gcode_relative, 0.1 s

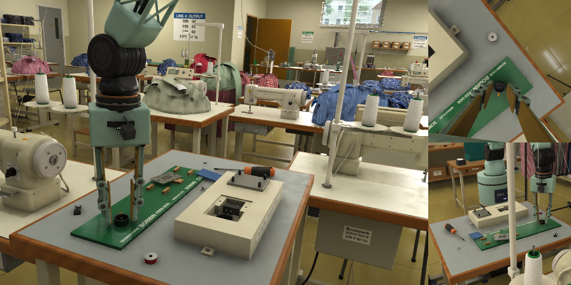R 818 -76 43, 0 0 -100, 74 67 0, 42. Base. Camera 377 505 417, 35 -90 -28, -93 -38 5

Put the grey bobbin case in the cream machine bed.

G91 G1 X0.0 Y0.0 Z0.0 A0.0 B0.0 C0.0 S2.2
